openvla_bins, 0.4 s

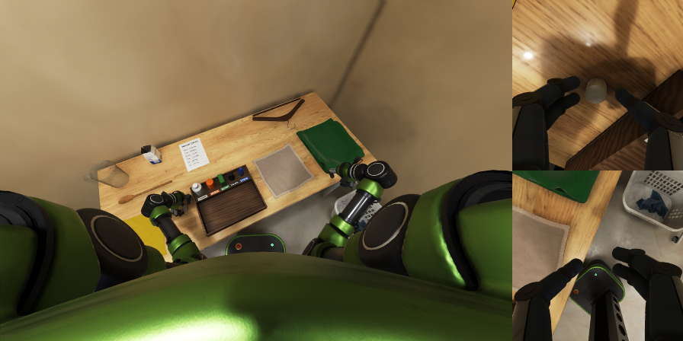R 385 40 802, 12 28 95, 82 52 -25, 36, tips 0 -27 145, 12 26 146, -12 26 146. L -387 198 923, -2 48 88, 52 -74 42, 44, tips 0 31 145, 12 -30 147, -12 -30 147. Base. Camera 942, 0 -44 -90

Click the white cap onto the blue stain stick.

128 128 128 128 128 128 73 128 128 128 128 128 128 128 128 128 128 128 129 128 128 128 69 128 121 128 128 135 128 128 135 128 128 128 128
